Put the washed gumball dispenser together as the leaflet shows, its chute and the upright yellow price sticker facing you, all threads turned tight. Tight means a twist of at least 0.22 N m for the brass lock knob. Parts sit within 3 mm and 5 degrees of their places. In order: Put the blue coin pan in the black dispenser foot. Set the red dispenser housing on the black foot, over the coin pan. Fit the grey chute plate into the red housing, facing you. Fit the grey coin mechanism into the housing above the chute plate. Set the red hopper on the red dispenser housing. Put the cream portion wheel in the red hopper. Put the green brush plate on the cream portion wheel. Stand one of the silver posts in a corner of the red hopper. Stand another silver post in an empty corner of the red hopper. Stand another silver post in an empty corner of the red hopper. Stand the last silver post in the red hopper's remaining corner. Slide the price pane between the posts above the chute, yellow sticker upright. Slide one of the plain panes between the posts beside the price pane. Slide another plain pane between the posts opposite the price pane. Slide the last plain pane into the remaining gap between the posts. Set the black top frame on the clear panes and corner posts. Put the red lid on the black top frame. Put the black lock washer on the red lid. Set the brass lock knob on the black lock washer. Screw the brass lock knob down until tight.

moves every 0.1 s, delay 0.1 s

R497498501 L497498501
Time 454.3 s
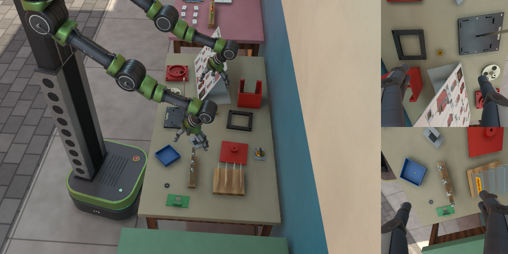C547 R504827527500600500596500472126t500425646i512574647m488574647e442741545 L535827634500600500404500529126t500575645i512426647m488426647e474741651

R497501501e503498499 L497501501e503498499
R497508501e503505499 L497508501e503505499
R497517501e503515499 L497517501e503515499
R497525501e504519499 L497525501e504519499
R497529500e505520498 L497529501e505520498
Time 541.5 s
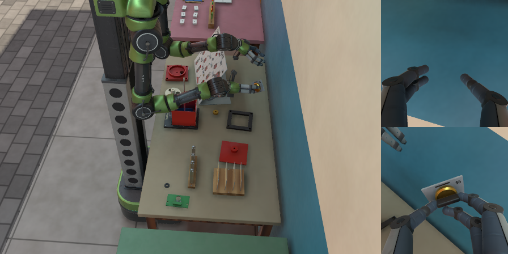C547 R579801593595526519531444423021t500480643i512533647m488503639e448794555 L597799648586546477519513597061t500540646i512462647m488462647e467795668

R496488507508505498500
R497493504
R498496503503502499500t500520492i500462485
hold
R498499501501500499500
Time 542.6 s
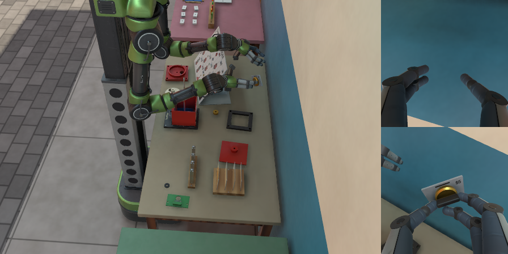C547 R578796596597521514523453414021t500480643i512533647m488503639e445793553 L597799648586546477519513597061t500540646i512462647m488462647e467795668

B482506500
R496497501 B472509500
B463512500
B455515500
B448517500
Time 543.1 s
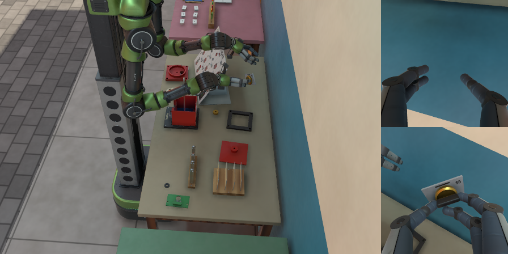C547 R567797600597521514523454414021t500480643i512533647m488503639e434793557 L587799652586547477519513597061t500540646i512462647m488462647e455795673

B443519500
B438521500
B436522499
B434522499
B434522500
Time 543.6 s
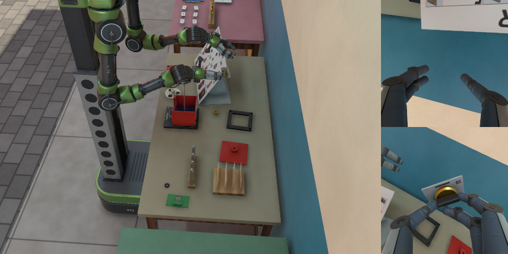C547 R537796613597521514523453414021t500480643i512533647m488503639e405793570 L556799665586546477519513597061t500540646i512462647m488462647e426795686

Rt500520493i500462484 B435521500
B439520500
B443519500
R501500499 B449517500
Ri500464486m500501501 B456515500
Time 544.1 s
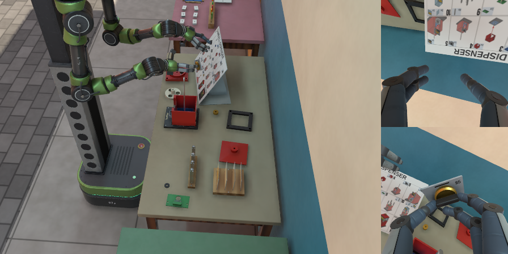C547 R504796627597521514523453414022t500478644i512531646m488503639e373793584 L524798679586546477519513597061t500540646i512462647m488462647e394795699

B464512500
B472509500
Rt500520492i500465486m500501500 B481506500
Rt500520493i500466487
hold
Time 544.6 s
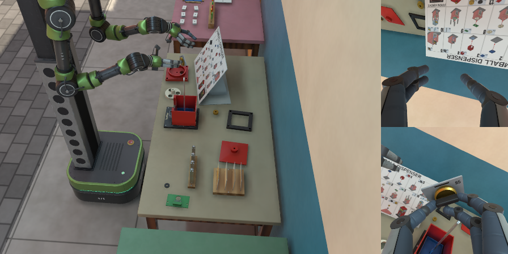C547 R487796635597521514522453415023t500478644i512531646m488504640e355793592 L506798687586546477519513597061t500540646i512462647m488462647e377795707

hold
hold
hold
hold
R493504498502501500500
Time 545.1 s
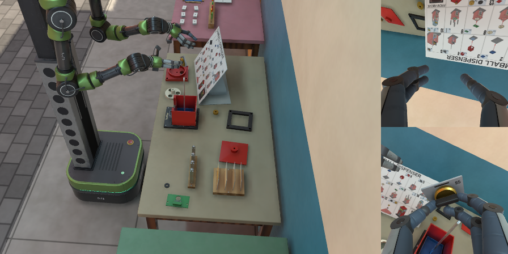C547 R488797635597521514523454414023t500478645i512531646m488504640e355793592 L507799686585547477519513597061t500540646i512462647m488462647e377795707

R490512493505503501500
R483519485511507503500
R475523479516510504500
R472531477520513505500
R472542479523515506500
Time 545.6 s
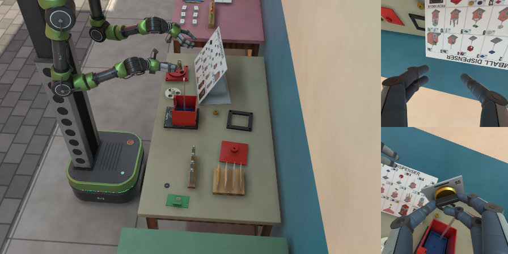C547 R484801631597522511519462409023t500478645i512531646m488504640e349792591 L507799686586546477519513597061t500540646i512462647m488462647e376795707

R478552483525517506500
R483558488525517506500t500522492i500464486m500498500
R489559491524516506500 L500500500
R492558493521515506500
R494552495518512505500
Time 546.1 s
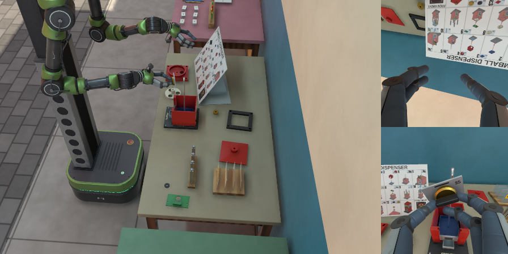C547 R475821625596529499500495400022t500478645i512531646m488503640e339789588 L506798686586546477519513597061t500540646i512462647m488462647e376795707

R495546496515511504500
R496539497512508503500t500520493i500465486m500501500
R497533498509507503500
R498525499507505502500t500519494i500466487m500502501
R498519501505504502500
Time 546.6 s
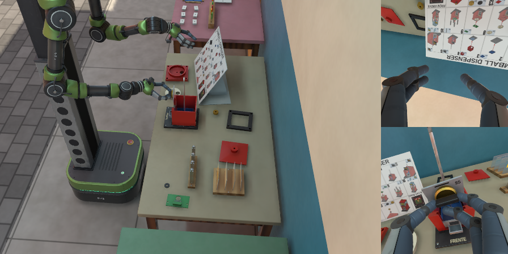C547 R474839623593535492486515402022t500478645i512531646m488503640e343790588 L507799686586546477519513597061t500540646i512462647m488462647e377795707

R498513500504502501500
R499508500
R499505500
R499502500501501500500t500518493i500467488m500501500
hold
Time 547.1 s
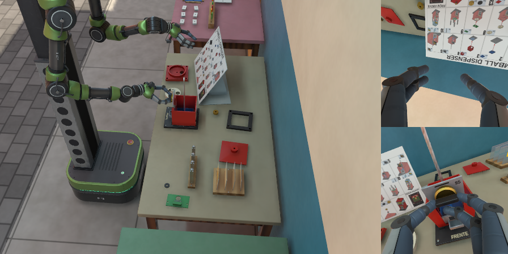C547 R474845623592537491483519403023t500477645i512531646m488504640e345791588 L507799686586546477519513597061t500540646i512462647m488462647e377795707

Rt500518494i500468488m500502500
R499499501500500500500m500501501
Ri500467488
Rt500519494m500499500
hold
